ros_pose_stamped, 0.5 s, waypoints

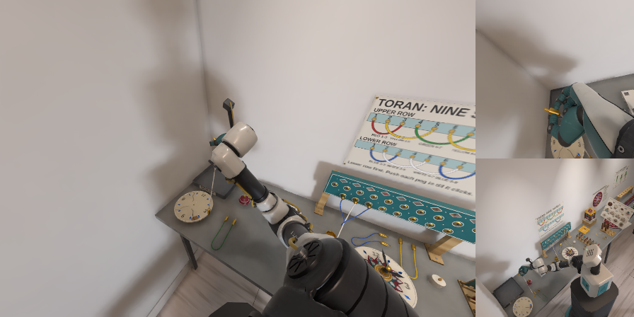R 496 -382 410, 85 26 -46, 13 -95 -29, 1, tips 17 34 106, 19 57 108, 7 45 63, -10 42 56, -22 42 51. Base. Head -45 35. Camera 57 -67 717, 58 -58 -58, -71 -71 0
pose: {position: {x: 0.4963, y: -0.3824, z: 0.4103}, orientation: {x: -0.855, y: 0.019, z: -0.492, w: 0.161}}
gripper: {position: 0.0014}
thumb: {thumb_x: 0.0173, thumb_y: 0.0343, thumb_z: 0.1060}
index: {index_x: 0.0191, index_y: 0.0567, index_z: 0.1079}
middle: {middle_x: 0.0065, middle_y: 0.0446, middle_z: 0.0626}
ring: {ring_x: -0.0098, ring_y: 0.0424, ring_z: 0.0561}
little: {little_x: -0.0220, little_y: 0.0421, little_z: 0.0509}
base: {forward: 0.0000, left: 0.0000, turn_left: 0.000}
head: {pan: -0.784, tilt: 0.610}

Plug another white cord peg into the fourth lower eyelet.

pose: {position: {x: 0.5003, y: -0.3752, z: 0.4092}, orientation: {x: -0.851, y: 0.016, z: -0.492, w: 0.181}}
gripper: {position: 0.0000}
thumb: {thumb_x: 0.0185, thumb_y: 0.0426, thumb_z: 0.1020}
index: {index_x: 0.0199, index_y: 0.0486, index_z: 0.1035}
middle: {middle_x: 0.0065, middle_y: 0.0447, middle_z: 0.0625}
ring: {ring_x: -0.0099, ring_y: 0.0421, ring_z: 0.0565}
little: {little_x: -0.0215, little_y: 0.0417, little_z: 0.0513}
base: {forward: 0.0002, left: 0.0001, turn_left: 0.000}
